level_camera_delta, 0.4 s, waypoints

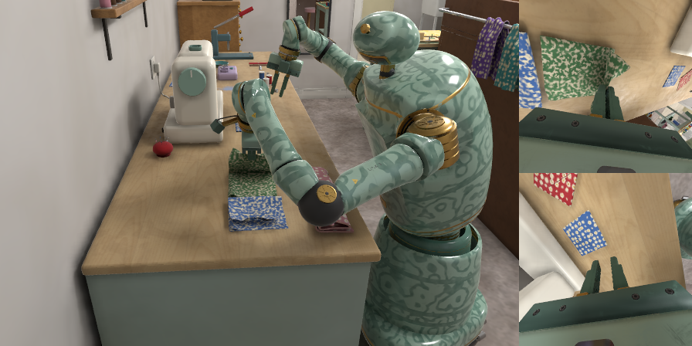R 60 413 1418, -26 97 0, 95 26 -18, 20. L -20 467 1024, -1 88 47, -1 -47 88, 4. Base. Camera 686, 0 46 89, 100 0 0

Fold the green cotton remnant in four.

R500500500500498500500 L501529463511500500501 B500500500
